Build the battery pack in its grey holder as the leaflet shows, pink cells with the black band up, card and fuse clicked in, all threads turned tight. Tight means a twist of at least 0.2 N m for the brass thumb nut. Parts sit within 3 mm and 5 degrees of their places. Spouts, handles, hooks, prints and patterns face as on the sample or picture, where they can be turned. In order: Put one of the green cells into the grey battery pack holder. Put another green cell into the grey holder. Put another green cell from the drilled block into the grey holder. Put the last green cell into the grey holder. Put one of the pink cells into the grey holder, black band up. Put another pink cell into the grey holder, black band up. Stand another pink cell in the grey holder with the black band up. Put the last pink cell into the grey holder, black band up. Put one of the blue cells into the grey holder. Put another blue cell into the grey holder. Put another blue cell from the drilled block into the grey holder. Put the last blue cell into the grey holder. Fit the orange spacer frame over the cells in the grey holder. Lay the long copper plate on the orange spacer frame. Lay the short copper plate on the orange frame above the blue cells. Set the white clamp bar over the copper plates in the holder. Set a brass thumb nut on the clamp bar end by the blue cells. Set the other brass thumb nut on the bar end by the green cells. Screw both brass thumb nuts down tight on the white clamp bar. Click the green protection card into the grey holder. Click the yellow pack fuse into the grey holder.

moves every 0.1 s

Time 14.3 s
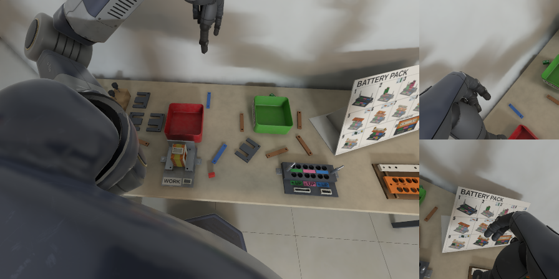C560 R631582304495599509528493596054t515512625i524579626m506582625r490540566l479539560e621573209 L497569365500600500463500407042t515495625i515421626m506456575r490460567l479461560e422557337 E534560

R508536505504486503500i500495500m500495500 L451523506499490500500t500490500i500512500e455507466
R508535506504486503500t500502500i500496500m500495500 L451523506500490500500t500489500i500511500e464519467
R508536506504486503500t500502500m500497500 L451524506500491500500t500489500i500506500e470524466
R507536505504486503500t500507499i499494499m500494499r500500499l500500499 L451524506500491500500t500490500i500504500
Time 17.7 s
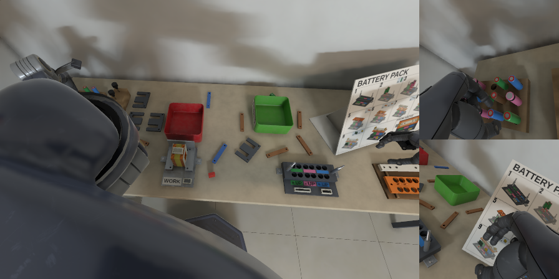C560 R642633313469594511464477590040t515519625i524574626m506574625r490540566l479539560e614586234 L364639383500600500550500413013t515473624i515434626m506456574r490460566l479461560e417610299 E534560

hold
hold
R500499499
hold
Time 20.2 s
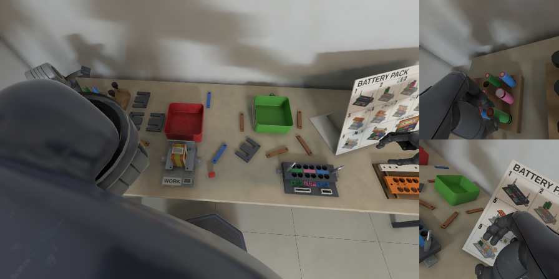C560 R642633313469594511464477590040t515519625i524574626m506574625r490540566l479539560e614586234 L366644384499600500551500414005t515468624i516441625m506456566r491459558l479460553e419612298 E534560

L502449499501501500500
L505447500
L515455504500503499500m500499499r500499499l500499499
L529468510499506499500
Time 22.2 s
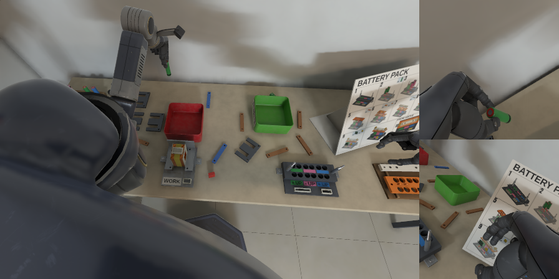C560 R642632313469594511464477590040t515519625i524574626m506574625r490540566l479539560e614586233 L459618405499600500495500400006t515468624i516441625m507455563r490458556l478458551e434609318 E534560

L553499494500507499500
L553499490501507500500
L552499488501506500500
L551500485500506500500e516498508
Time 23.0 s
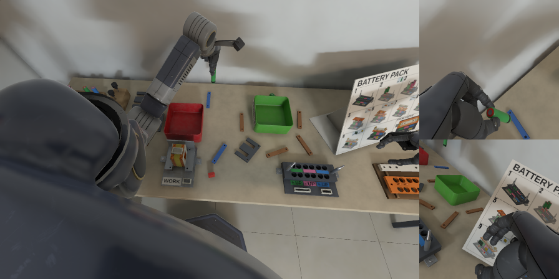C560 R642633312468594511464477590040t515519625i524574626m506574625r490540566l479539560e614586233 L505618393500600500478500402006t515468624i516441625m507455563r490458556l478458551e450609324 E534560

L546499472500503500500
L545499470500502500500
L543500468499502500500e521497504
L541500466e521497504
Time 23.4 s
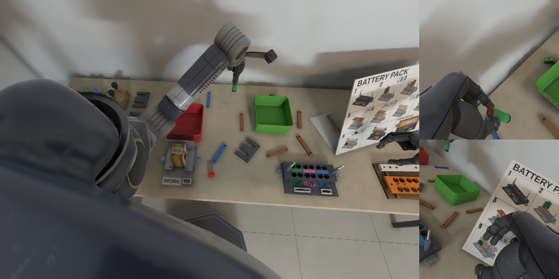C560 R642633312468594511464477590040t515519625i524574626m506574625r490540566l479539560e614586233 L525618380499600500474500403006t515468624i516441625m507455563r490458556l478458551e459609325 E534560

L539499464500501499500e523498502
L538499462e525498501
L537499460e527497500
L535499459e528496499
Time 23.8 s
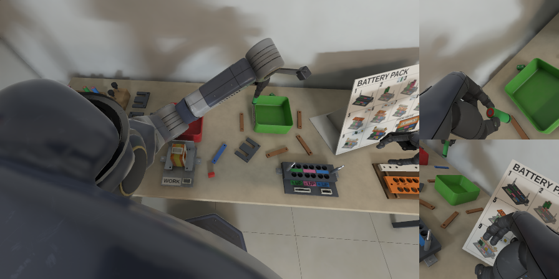C560 R642633312468594511464477590040t515519625i524574626m506574625r490540566l479539560e614586233 L543618364500600500474500404006t515468624i516441625m507455563r490458556l478458551e470608325 E534560

L533499458
L532499458500499500500
L531500457
L530500455499498500500
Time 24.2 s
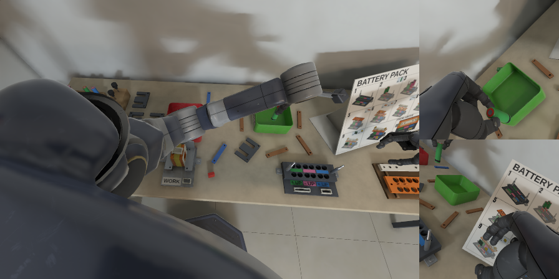C560 R642633312468594511464477590040t515519625i524574626m506574625r490540566l479539560e613586233 L557618345500600500474500403006t515468624i516441625m507455563r490458556l478458551e483607323 E534560

L528499454
L528499454500498500500e533490489
L527502456500498500500e532490487
L525506458500498500500t502485495r500499500e529494483
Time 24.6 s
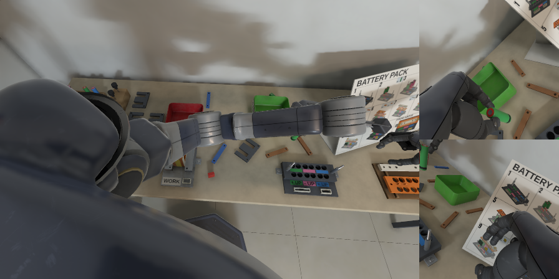C560 R642633313468594511464477590040t515519625i524574626m506574625r490540566l479539560e613586234 L569618327500600500477500403006t515468624i516441625m507455563r490458556l478458551e497604317 E534560

L520517466e519500482
L512532477e505508485
L505542487e495514488
L501546495e490516490
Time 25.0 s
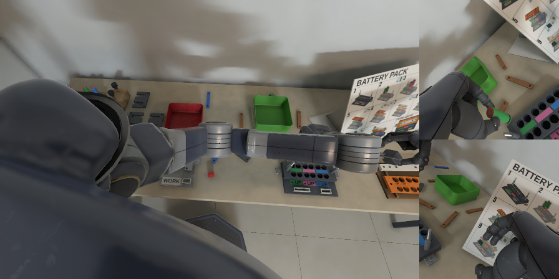C560 R642633313468594512464477590040t515519625i524574626m506574625r490540566l479539560e613586234 L577631314499600500479500402005t515468624i516441625m507455563r490457556l478458551e501606311 E534560

L499540498e489513493
L498528499
L499515499
hold
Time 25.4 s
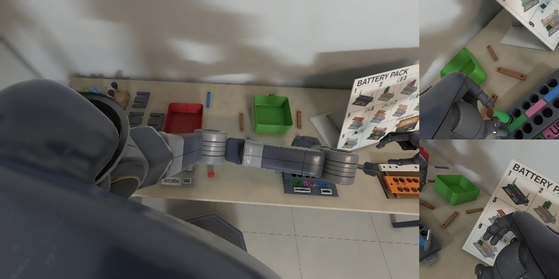C560 R642633313468594511464477590040t515519625i524574626m506574625r490540566l479539560e613586234 L577645314499600500479500402005t515468624i516441625m507455563r490457556l478458551e497611308 E534560

hold
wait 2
L498499500
L497499501500499500500
hold
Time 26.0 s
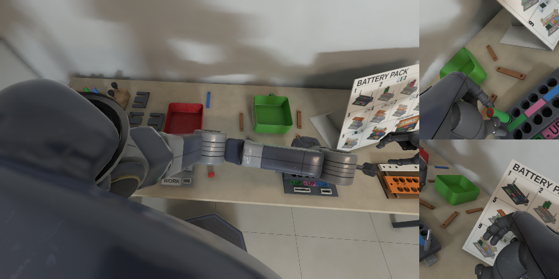C560 R642633313468594511464477590040t515519625i524574626m506574625r490540566l479539560e613586234 L577645314500600500479500402005t515468624i516441625m507455563r490457556l478458551e497611308 E534560

hold
hold
L498500500
L498502500501500499500
L498504500
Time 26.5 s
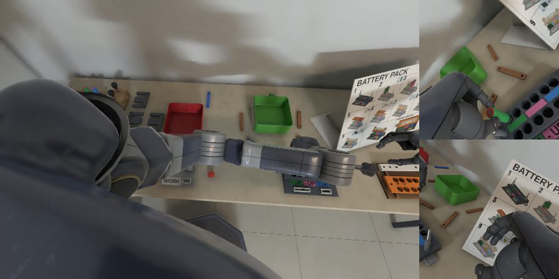C560 R642633313468594511464477590040t515519625i524574626m506574625r490540566l479539560e613586234 L577646314500600501480501402005t515468624i516441625m507455563r490457556l478458551e497611308 E534560

L498505500
L498506500
L498505500
L498505500
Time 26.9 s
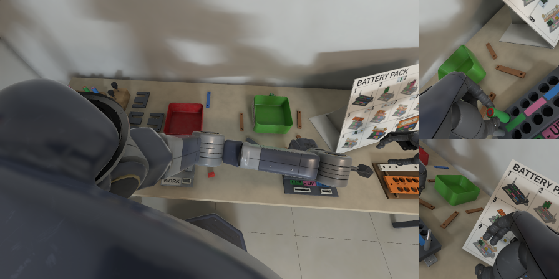C560 R642633313468594511464477590040t515519625i524574626m506574625r490540566l479539560e613586234 L577648314500600501480501402005t515468624i516441625m507455563r490457556l478458551e496612307 E534560

L499505500
L499505500
L499505499
L498503499
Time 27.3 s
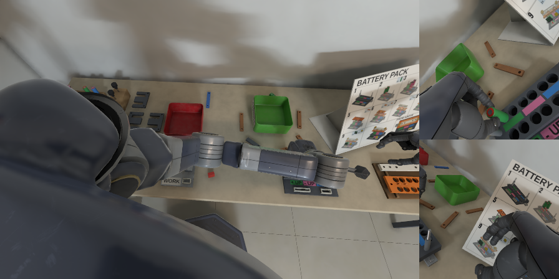C560 R642633313468594511464477590040t515519625i524574626m506574625r490540566l479539560e613586234 L577651314500600501480501402005t515468624i516441625m507455563r490457556l478458551e495613307 E534560

L498501500
hold
hold
hold
Lt501493498i501507498
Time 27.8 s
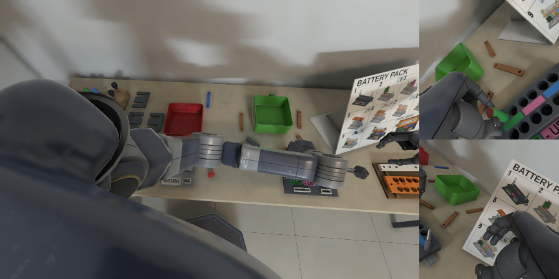C560 R642633313468594511464477590040t515519625i524574626m506574625r490540566l479539560e613586234 L577651314500600501480501402005t515468624i516441625m507455563r490457556l478458551e495613307 E534560

L499498499t500501500i500501500
Lt500501500i500498500
L499496500t500502500i500497500
L499488500t500503500i500497500
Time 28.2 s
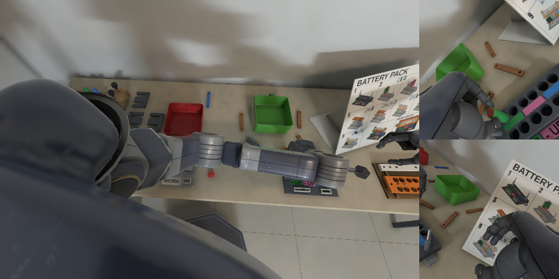C560 R642633313468594511464477590040t515519625i524574626m506574625r490540566l479539560e613586234 L577650314500600501480501402009t515470624i516438626m507455563r490457556l478458551e495613307 E534560

L498477500
L496465502t500501500i499497500m500500502r500501502l500501501
L494457506m500502504r500503503l500502504e506488512
L485462517m500503506r500502506l501503504e497491516
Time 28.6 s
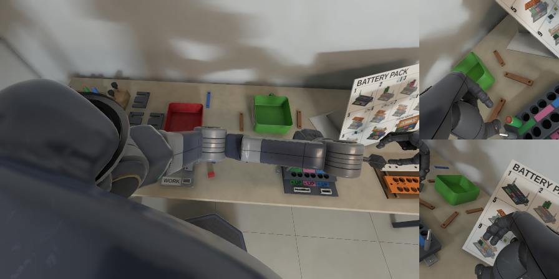C560 R642633313468594512464477590040t515519625i524574626m506574625r490540566l479539560e613586234 L575634316501600501479501402012t515472624i515435626m507456566r490459558l478460553e497609310 E534560

L475472528500501500500m500500505r500501505l501502505e484498517
L469480535m500500504r500500504e475502517
L465485539m500500503
L465487540501501500500m500501504r500500502l500500502
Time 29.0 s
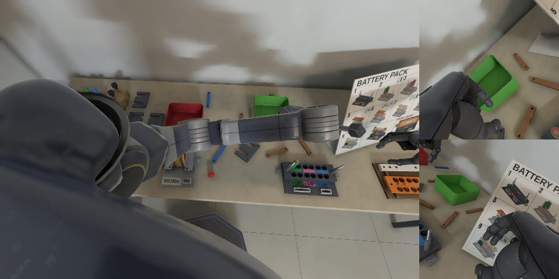C560 R642633313468594511464477590040t515519625i524574626m506574625r490540566l479539560e613586234 L562626332501600501478501402011t515472624i515434626m507457571r490459563l479461557e488610317 E534560

L465487540m500500502r500500502
L465486540500501501500m500500502l500500502
L465486540m499499502r500500502e473498512
L465487540l500500501e473498511
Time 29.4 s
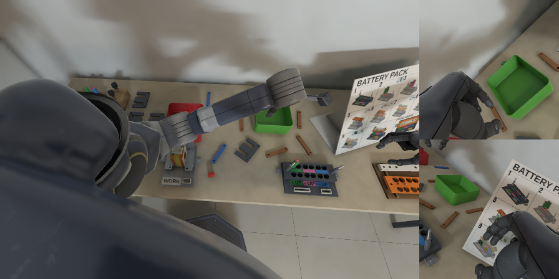C560 R642633313468594512464477590040t515519625i524574626m506574625r490540566l479539560e613586234 L547620350500600501477501403011t515472624i515434626m506457573r490459565l478461559e475611321 E534560

L463487539e474498508
L462487538e475498506
L461488537e476498505
L460490536e477498504
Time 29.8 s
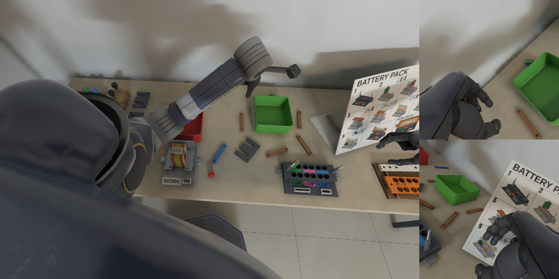C560 R642633313468594511464477590040t515519625i524574626m506574625r490540566l479539560e614586234 L531615367500600501477501403012t515472624i515434626m506457574r490459566l478461559e464610324 E534560

L459490535500499500500e477497504
L458491533500498500500e478497503
L456491532500498500500e479497502
L455492531500497500500e480497500
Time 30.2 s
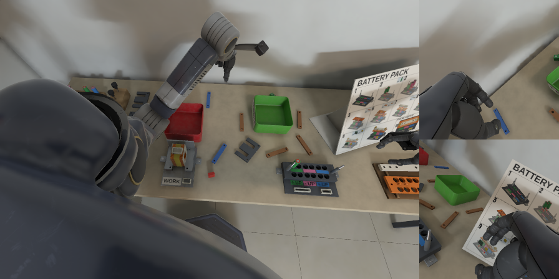C560 R642632312468594511464477590040t515519625i524574626m506574625r490540566l479539560e614586233 L514612381500600500479501402012t515472624i515434626m506457574r490459566l478461559e454609325 E534560

L454494529501497500500e480496499
L453495526501497500500e480497499
L451496524500496500500t500501500i500499499e481497499
L450497522500495500500e482497498
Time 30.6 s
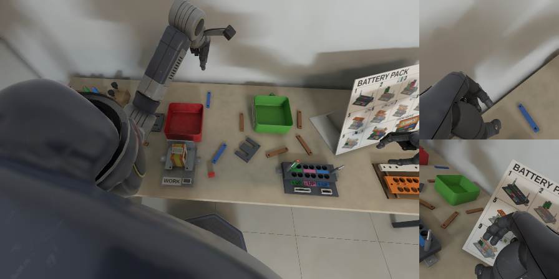C560 R642632312468594511464477590040t515519625i524574626m506574625r490540566l479539560e614586233 L491609394500600501485501401012t515472624i515434625m506457574r490459566l478461559e445607325 E534560

L449498521500494500500i500499500e483497497
L449499518500494500500e484497496
L448500515501494500500e484498495
L447502512500494500500e484499494
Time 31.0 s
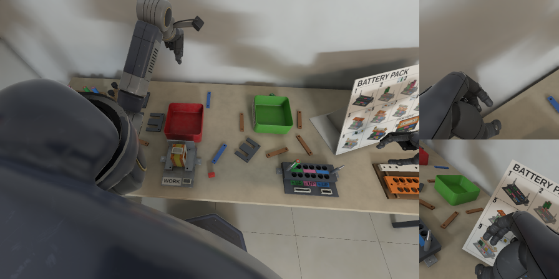C560 R642632312468594511464477590040t515519625i524574626m506574625r490540566l479539560e614586233 L469610402500600501494501400013t515473624i515433626m506456574r490459566l478461559e437606322 E534560

L447503511500493500500e485498494
L446504508500492500500
L446506505500492501500
L446507502500491501500
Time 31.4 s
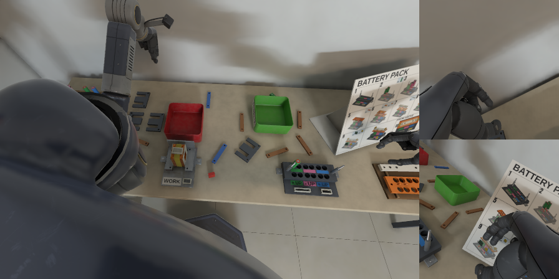C560 R642633312468594511464477590040t515519625i524574626m506574625r490540566l479539560e614586233 L445612406500600500506500400013t515473624i515433626m506456574r490459566l478461559e431606319 E534560

L446508501501491500500
L447509498501491500500
L447509496500491500500e487499490
L447510494500490500500e487499490
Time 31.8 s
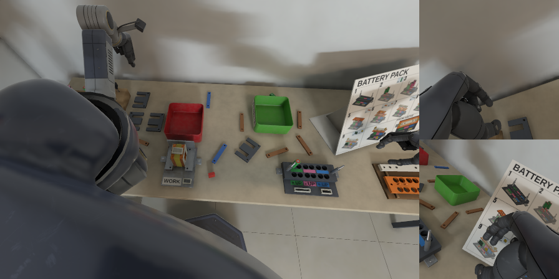C560 R642633313468594511464477590040t515519625i524574626m506574625r490540566l479539560e614586234 L421617406501600500520500402013t515473624i515433626m506456574r490459566l478461559e426607314 E534560

L447511493500490501500
L448512490500490501500
L449512488500490500500
L450514487500489500500
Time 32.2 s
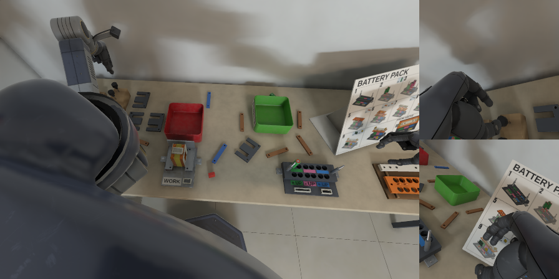C560 R642633313469594511464477590040t515519625i524574626m506574625r490540566l479539560e614586234 L398622402501600500535500406013t515473624i515433626m506456574r490459566l478461559e422607310 E534560

L450514486500489501500
L450515484500489501500
L451515483500489500500
L455518484500490500500e491498492
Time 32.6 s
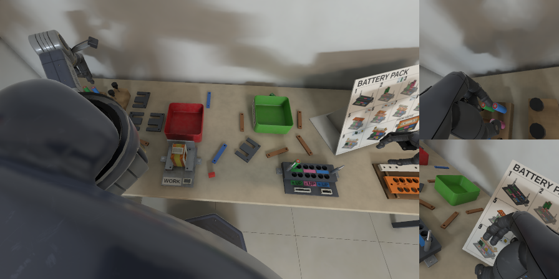C560 R642632313469594511464477590040t515519625i524574626m506574625r490540566l479539560e614586234 L376629395501600500550499413013t515473624i515433626m506456574r490459566l478461559e418607307 E534560

L462521486500492501500e493499492
L475520491500495501500
L489516495501497500500
L497509497
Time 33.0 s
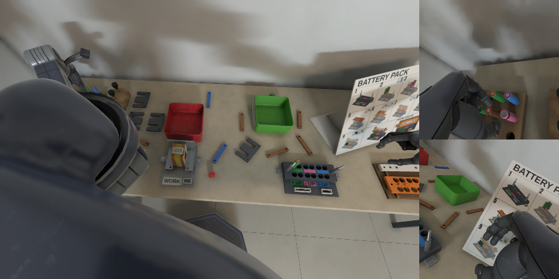C560 R642632313469594511464477590040t515519625i524574626m506574625r490540566l479539560e614586234 L367638392501600500556500417013t515473624i515433626m506456574r490459566l478461559e417607304 E534560

hold
hold
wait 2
L501499499
L502499498
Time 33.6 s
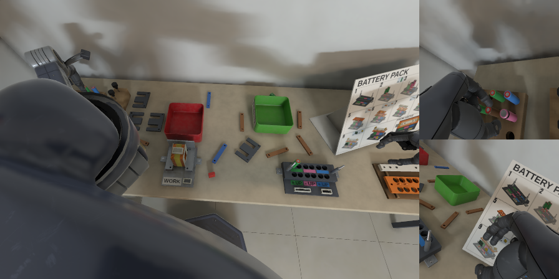C560 R642632313469594511464477590040t515519625i524574626m506574625r490540566l479539560e614586234 L367638392500600500556500417013t515473624i515433626m506456574r490459566l478461559e417607304 E534560

hold
hold
hold
B498504498
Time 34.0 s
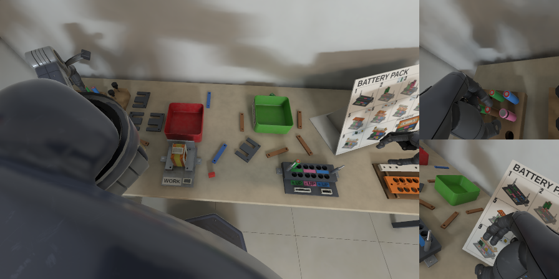C560 R642632313468594511464477590040t515519625i524574626m506574625r490540566l479539560e614586234 L367638392500600500556500417013t515473624i515433626m506456574r490459566l478461559e417607304 E534560

B491514492
B484527484
B478538478
B476541476
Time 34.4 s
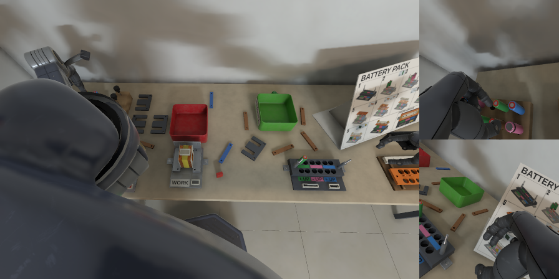C560 R641633313468594511464477590040t515519625i524574626m506574625r490540566l479539560e615587235 L366637392500600500556500417013t515473624i515433626m506456574r490459566l478461559e418607303 E534560

B479536479
B486524485
B494510494
hold
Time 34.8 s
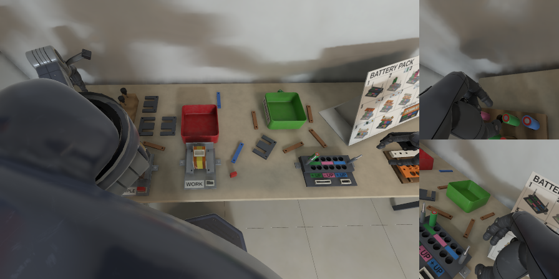C560 R644632312469594511464477590040t515519625i524574626m506574625r490540566l479539560e617586234 L369639392501600500556500417013t515473624i515433626m506456574r490459566l478461559e420608304 E534560

hold
hold
hold
hold
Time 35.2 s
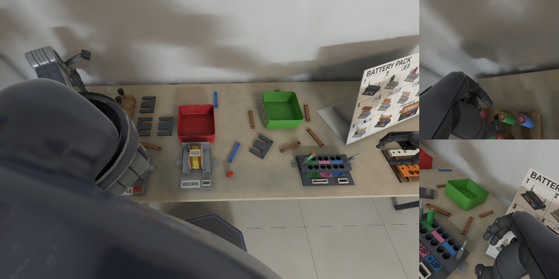C560 R642633313468594511464477590040t515519625i524574626m506574625r490540566l479539560e614586234 L367638392500600500556500417013t515473624i515433626m506456574r490459566l478461559e417607304 E534560

hold
hold
hold
hold
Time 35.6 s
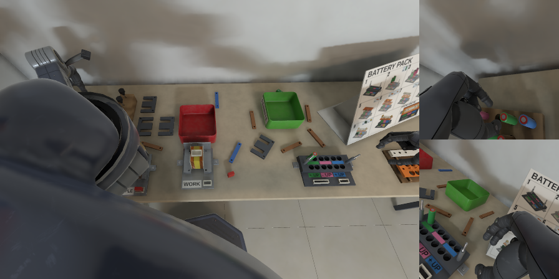C560 R642632313469594511464477590040t515519625i524574626m506574625r490540566l479539560e614586234 L368638392500600500556500417013t515473624i515433626m506456574r490459566l478461559e417607304 E534560

L500507499
L499516499
L499521499
L500520499t500496500i500505500
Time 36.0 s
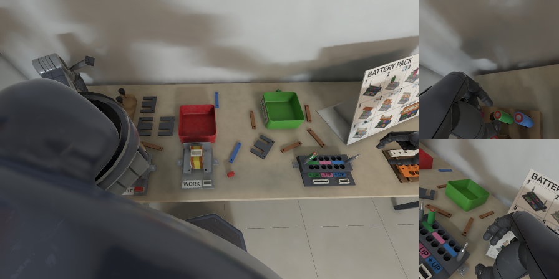C560 R642632313469594511464477590040t515519625i524574626m506574625r490540566l479539560e614586234 L368645392500600500556500417013t515473624i515433626m506456574r490459566l478461559e419609303 E534560

L501518499t500495500i500506500
L500514499
L500508499t500496500i501506500
Lt500501500i500502500
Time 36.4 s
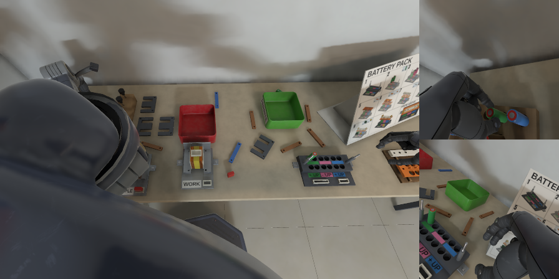C560 R642632313469594511464477590040t515519625i524574626m506574625r490540566l479539560e614586234 L367650392500600500556500417006t515469625i515439626m506457574r490459566l478461559e420610303 E534560

Lt500495499i501507498m500500499r500500499
Lt501489497i502511496m501500497r500500497l501499498
Lt501485495i502514495
Lt502485495i502512495m500500497r500500497l501499497
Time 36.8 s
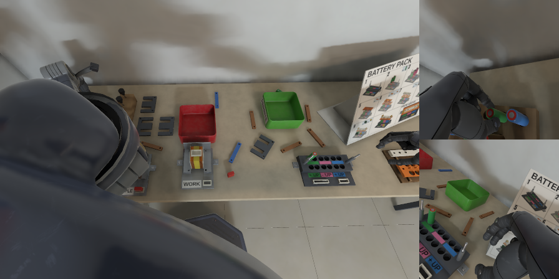C560 R642632313469594511464477590040t515519625i524574626m506574625r490540566l479539560e614586234 L368650392500600500556500417005t515468624i516441625m507456572r490459564l479460557e420610303 E534560

Lt502485495i502514495m500500497r500500497
Lm500500497l500500498
Lm500500497r500500497l500500498
hold
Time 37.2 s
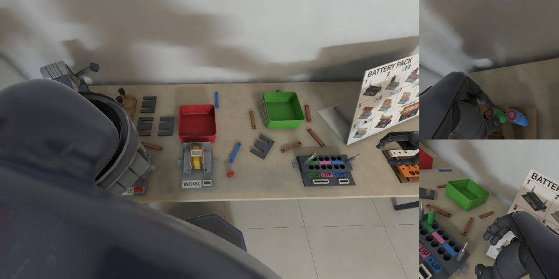C560 R642632313469594511464477590040t515519625i524574626m506574625r490540566l479539560e614586234 L368651392500600500556500417005t515468624i516440625m507456568r491459560l479460555e420610303 E534560

L500497499m500500497r500500497l500499498
L500488499
L500476499m500500497r499499497l500499498
L500463498
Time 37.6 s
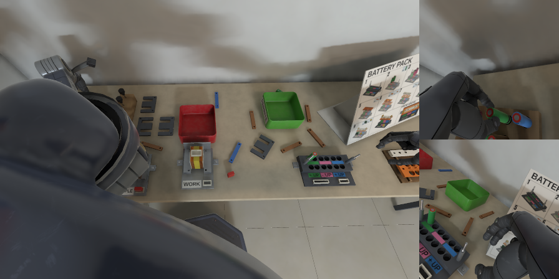C560 R642632313469594511464477590040t515519625i524574626m506574625r490540566l479539560e614586234 L368644392500600500556500417005t515468624i516440625m507456565r490459557l478459553e419609303 E534560

L501453498m500500497l500499498
L506448500500501500500e489486507
L514451502500503500500m500499498r500498499e490486508
L528461505500505500500
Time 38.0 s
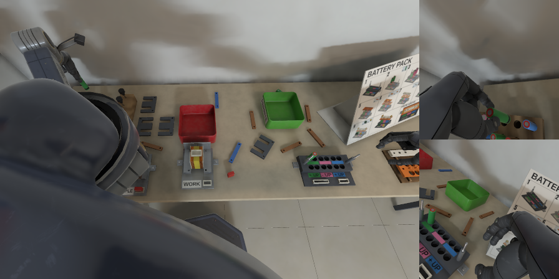C560 R642632313469594511464477590040t515519625i524574626m506574625r490540566l479539560e614586234 L372623393500600501554501416005t515468624i516440625m507456563r490458556l478458551e415604306 E534560

L541473509500508500500
L548482510499509500500
L552486509499509499500
L552489507500510499500
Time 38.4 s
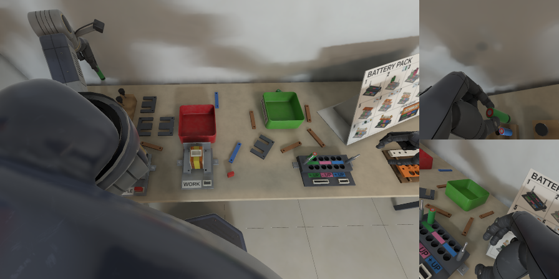C560 R642633313469594511464477590040t515519625i524574626m506574625r490540566l479539560e614586234 L393615397500600500542500409005t515468624i516440625m507455563r490457556l478458551e418605309 E534560

L552489506500510500500
L552489505500509500500e509502507
L553490503500509499500e508501507
L553492501500510499500
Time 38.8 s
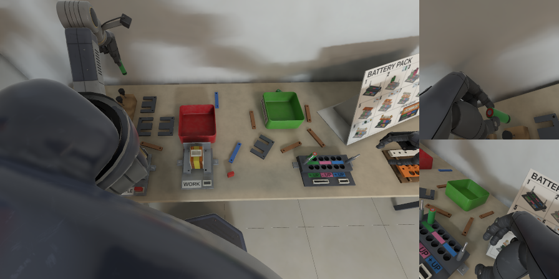C560 R642633313469594511464477590040t515519625i524574626m506574625r490540566l479539560e614586234 L414611400500600500530500405005t515468624i516440625m507455563r490457556l478458551e423606312 E534560

L553492500500509500500
L553492499500509500500
L553492497500509499500
L553493495500509499500
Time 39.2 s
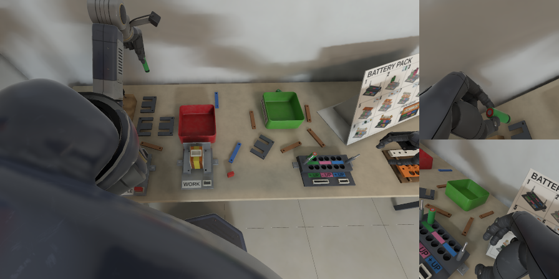C560 R642633313469594511464477590040t515519625i524574626m506574625r490540566l479539560e614586234 L440608399500600500515500401005t515468624i516440625m507455563r490457556l478458551e428608316 E534560

L553494493500509500500e512499509
L552495491500508500500e512499509
L552495490500508500500e514500510
L552497488500508499500e516500510
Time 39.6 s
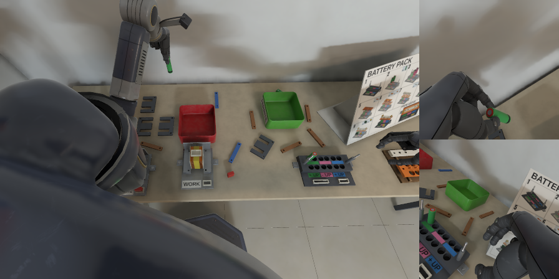C560 R642632313469594511464477590040t515519625i524574626m506574625r490540566l479539560e614586234 L464606395499600500502500400005t515467624i516440625m507455563r490457556l478458551e434608319 E534560

L552497487500508499500e516499509
L551498484499508500500
L550498483500507500500
L550499481500507500500
